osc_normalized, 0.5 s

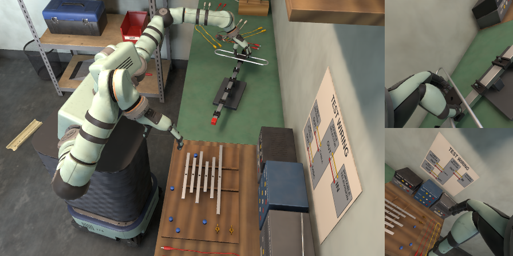R 483 -263 455, 0 0 -100, 100 0 0, 81, tips 13 -10 103, 18 89 104, 3 90 105. L 551 581 137, 2 -1 -100, -99 11 -2, 34, tips 13 -16 105, 17 -63 105, 3 -63 105. Base. Camera 726 -758 1134, -20 62 -76, 95 30 -1

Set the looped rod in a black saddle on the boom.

[0.000, 0.000, 0.000, 0.000, 0.000, 0.000, -1.00, 0.000, 0.000, 0.000, 0.000, 0.000, 0.000, 0.000, 0.000, 0.000, -0.025, 0.141, -0.011, 0.002, 0.006, 0.064, 0.52, 0.000, 0.000, 0.000, 0.000, 0.000, 0.000, 0.000, 0.000, 0.000, 0.000, 0.000, 0.000]
